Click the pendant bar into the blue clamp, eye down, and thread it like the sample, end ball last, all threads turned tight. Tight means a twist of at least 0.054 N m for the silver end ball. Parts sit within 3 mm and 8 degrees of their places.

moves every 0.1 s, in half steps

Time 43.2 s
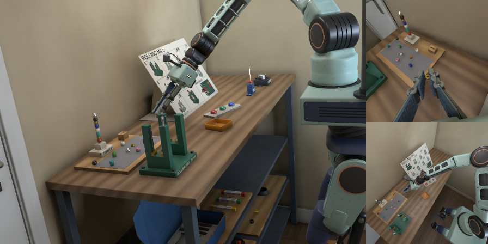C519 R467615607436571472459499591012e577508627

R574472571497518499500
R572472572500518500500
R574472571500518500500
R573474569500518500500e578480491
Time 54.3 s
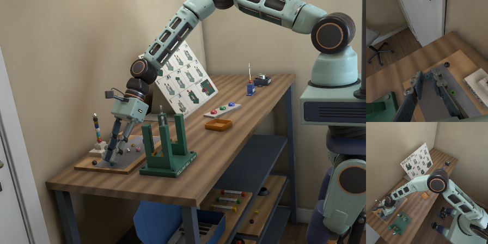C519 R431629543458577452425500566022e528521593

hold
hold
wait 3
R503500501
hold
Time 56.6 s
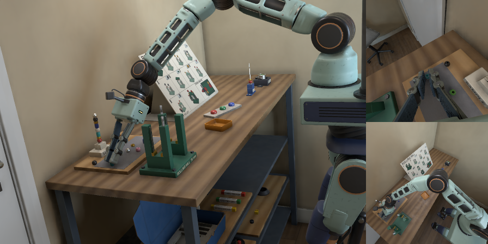C519 R431630543458577452425500566011e528521593

R513450515
R524442529500504500500
R537452540500508500500
R550462560500514500500e558452536
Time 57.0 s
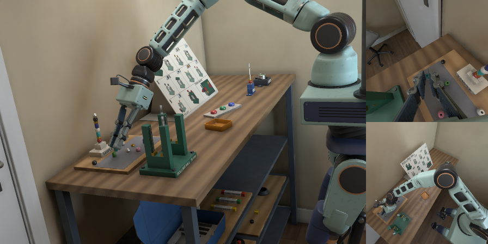C519 R436619549456577454427499569011e536511596

R562472574499518498500e566454545
R567476578499520498500e571456541
R567476578499520498500
R568476580499520498500
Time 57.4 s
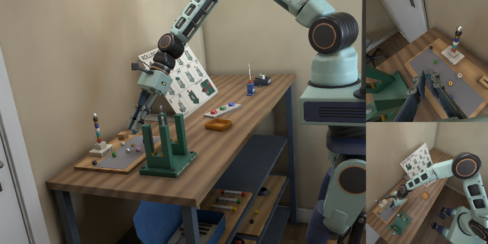C519 R448613564450577460437500578011e552501605

R569476581500518500500
R569476581500518500500
R568476580499520498500
R568476580499520498500
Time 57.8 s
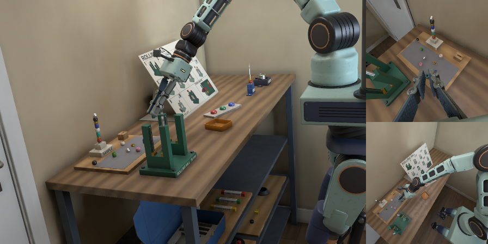C519 R465607584444577469451500587011e569493610

R566476581502520499500
R566478581500520500500
R569480581499520498500e576480502
R570480583499520498500
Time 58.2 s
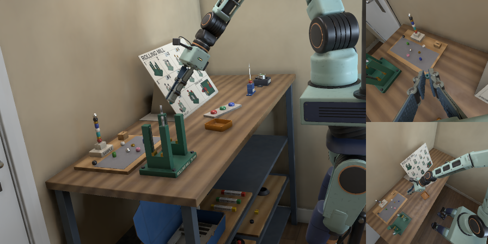C519 R481602602440577478465500594011e587488611

R568482580500520500500
R569484581500520500500
R570484583500520500500
R568486580500520500500
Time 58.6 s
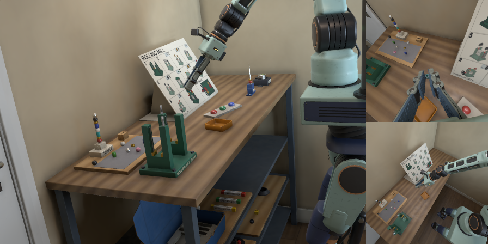C519 R496598620437577487480500598011e601484608

R568488580502520499500
R570490583499520498500e545494484
R569490581499520498500e541498489
R568492584500520500500e535496488
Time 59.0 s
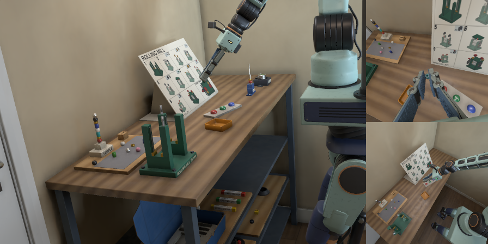C519 R509596635436577496494501600011e612483605

R570492583502522499500e531496489
R569494581502522499500e528500491
R570496583500520500500
R571498585500520500500
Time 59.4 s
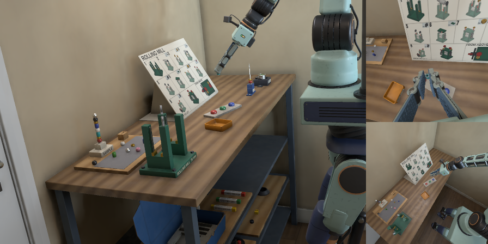C519 R527594656436577507511500599011e618483603

R570498583500520500500
R569498581502518499500
R569500581502514499500
R570502583500514500500
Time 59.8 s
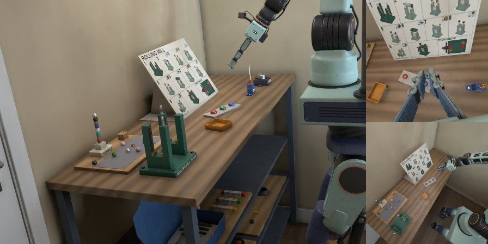C519 R542594674438577515524500597011e622485605

R567502582500514500500e522522522
R568500584502516499500e522522522
R568500584502518499500
R564502585500522500500
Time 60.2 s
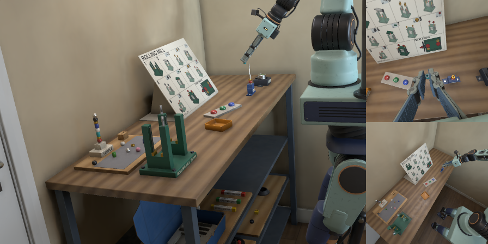C519 R557594693440577522535500594011e626490610

R555506579500524500500
R538506568502526499500
R521506549502528499500
R507504524502518499500
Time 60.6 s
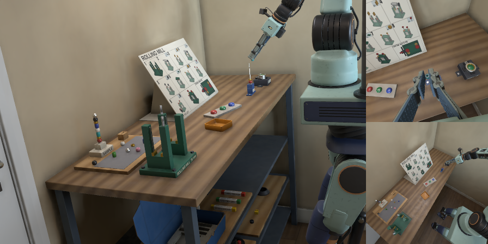C519 R566595707445577533552501585011e625493614

hold
hold
hold
hold
hold
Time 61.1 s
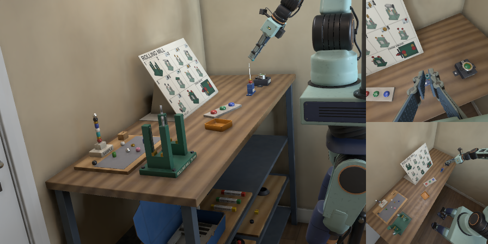C519 R566596708447577535555500584011e625492614

R489502502
R480504506
R478506507
R484506506
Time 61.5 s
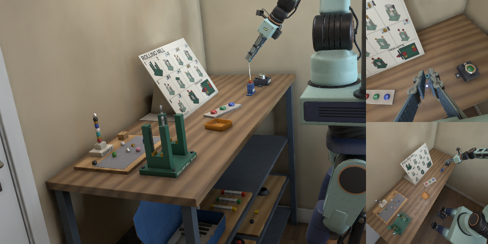C519 R563597709447577535554500584011e623493615

R491506504
R497506502
R501508502
R500514500
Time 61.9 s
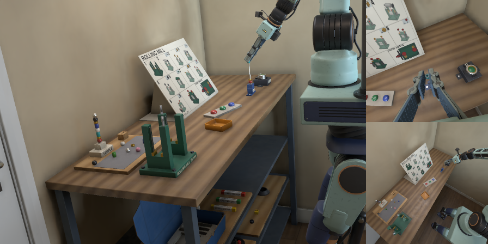C519 R562598710447577535555500584011e622494616

R500530500
R500544500
R500554500
R500556500e521536524
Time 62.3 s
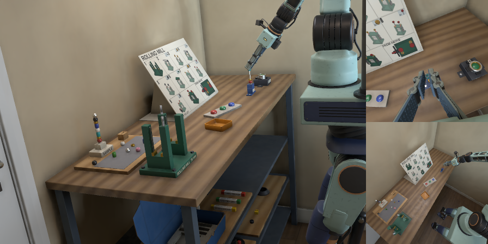C519 R562608710447577535554500584011e624499620

R500554500
R500546500
R500526500
R500508500
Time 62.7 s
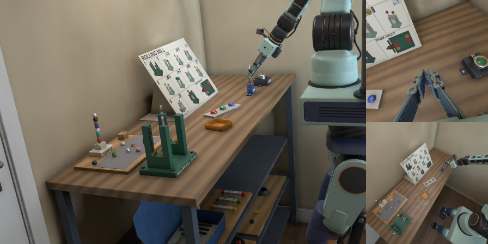C519 R562616710447577535554500584011e628505624

hold
hold
R500502500500500500513
hold
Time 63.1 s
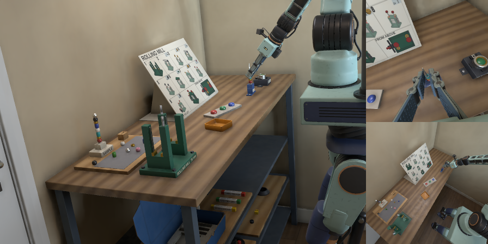C519 R562616710447577535554500584014e628505624

hold
hold
R510492493
R528480481
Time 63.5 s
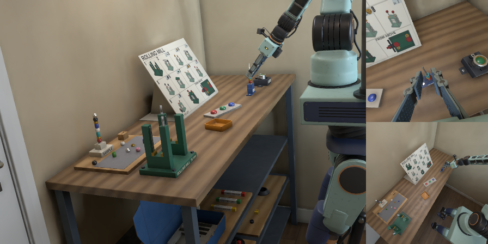C519 R563616709447577535554500584025e628504624

R539470469
R538464460
R511470452498492501500
R467482440498482501500
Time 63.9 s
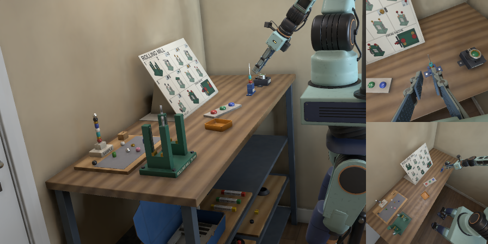C519 R568608699445577533551500586025e633497615

R434490434500478500500
R421492433500476500500
R417492430499474498500e482488498
R417492430499476498500e480490499
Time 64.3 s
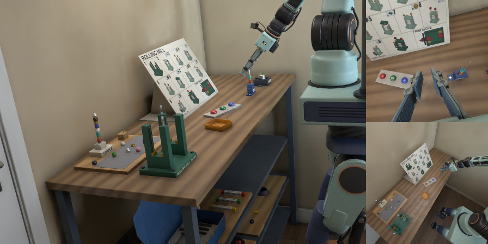C519 R553607686441577524537500593025e630494613

R420492431498476501500e476490500
R420492431498476501500
R420494431500476500500
R420494431500476500500
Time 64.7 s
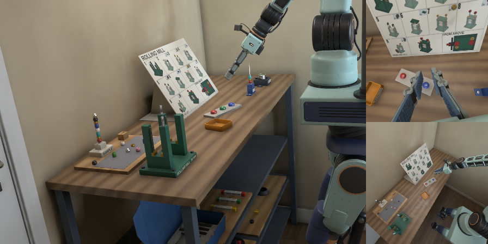C519 R533605669438577511518500598025e623491613

R420496431498476501500
R420498431498476501500
R420500431500476500500
R420500431500476500500e462506516
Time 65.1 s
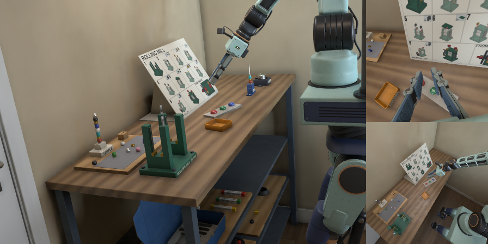C519 R518604655437577501502500600025e614491615

R419502429500476500500e461508517
R418504432501480502500e453506512
R421506433499486503500e448504508
R423506431498488501500e445506508
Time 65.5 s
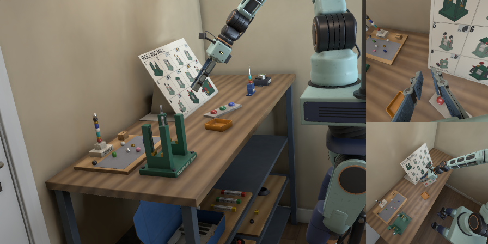C519 R498605638437577491486500599025e604492618

R420508431500488500500e440508507
R421510433500488500500
R421510433500488500500
R422512434500488500500
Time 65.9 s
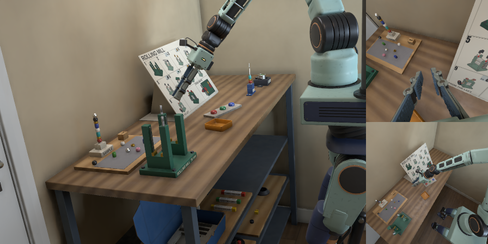C519 R481608623438577485476500597025e589494618

R420516431501490502500
R421516433501492502500
R421516433500492500500
R422518434500492500500
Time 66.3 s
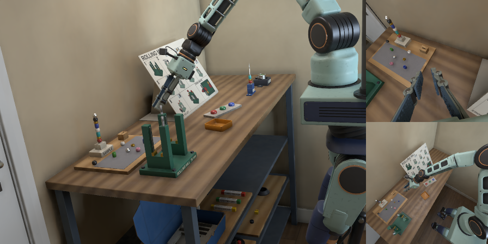C519 R465611610439577481470500595025e572497616

R422520434500492500500
R421522433501492502500
R422522434499490503500
R427526441498488501500
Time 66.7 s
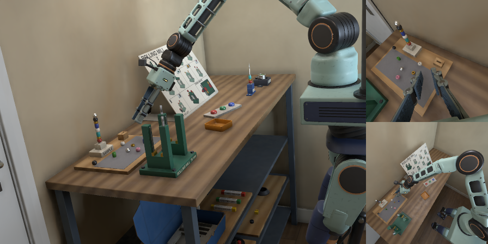C519 R446617594441577476462500593025e555503611

R436528451500486500500
R451530463501486502500
R471522478501490502500e473534503
R489510495
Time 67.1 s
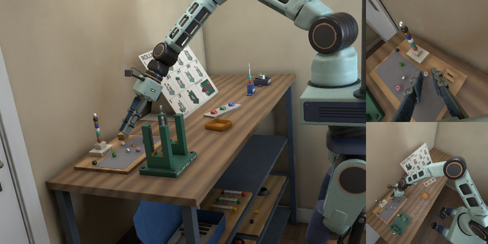C519 R437622587443577471454500589025e545511608

R497500499
hold
hold
R492512491
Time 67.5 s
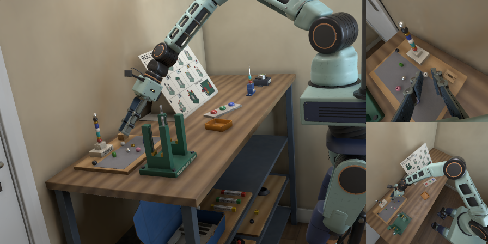C519 R437622587443577471455500589025e544512609

R483522482
R483528482
R489524491
R497522495
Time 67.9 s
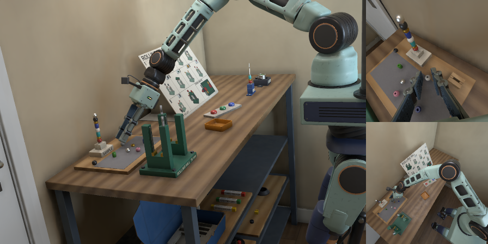C519 R434628583443577471454500589025e540516607

R499520498
hold
R500502500
hold
R500500500
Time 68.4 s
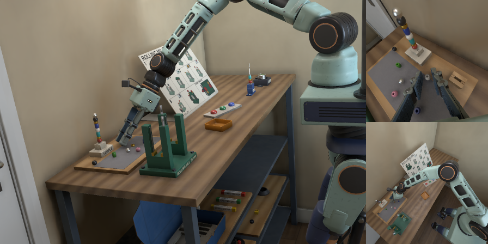C519 R434630583443577471455500589025e540518608

R500500500500500500486
hold
hold
hold
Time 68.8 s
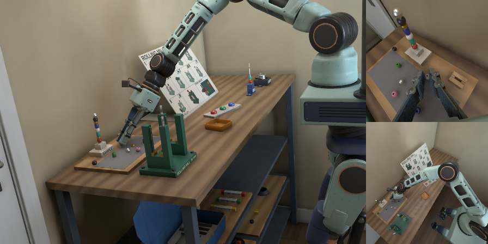C519 R434630583443577471455500589014e540518608

hold
hold
R508476504
R517450510
R532442522500504500500
